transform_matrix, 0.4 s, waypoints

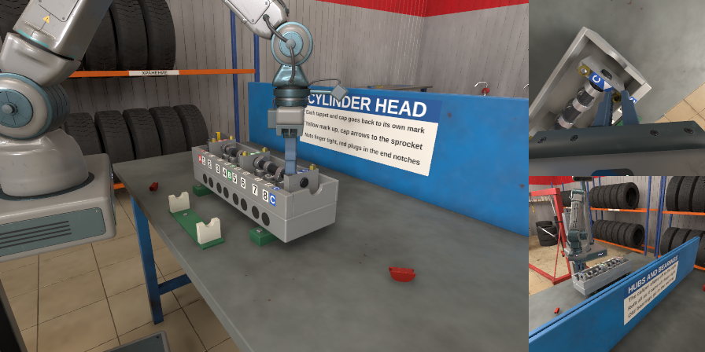R 505 -220 968, 0 0 -100, -58 -82 0, 12. Base. Camera 202 -711 1156, 42 84 -34, 89 -45 -1
matrix: 0.817 -0.577 0.005 0.505 -0.577 -0.817 -0.005 -0.220 0.007 0.001 -1.000 0.968; gripper: 0.012
base: 0.000 0.000 0.000

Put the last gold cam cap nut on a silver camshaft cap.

matrix: -0.039 -0.999 0.003 0.506 -0.999 0.039 -0.004 -0.220 0.004 -0.003 -1.000 0.968; gripper: 0.000
base: 0.000 0.000 0.001
